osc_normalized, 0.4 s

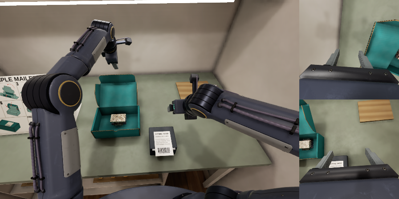R 404 -165 1073, 57 0 -82, 0 -100 0, 95. L 709 131 1125, 50 0 -87, -87 -7 -49, 56. Base. Head -4 46. Camera 53 -6 1505, 69 -5 -72, -7 -100 0

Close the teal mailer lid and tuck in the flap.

[0.000, -0.002, 0.003, 0.000, 0.000, 0.000, -0.73, 0.112, -0.001, -0.304, 0.049, 0.139, -0.087, -0.02, 0.000, 0.000, 0.000, 0.000, 0.000]
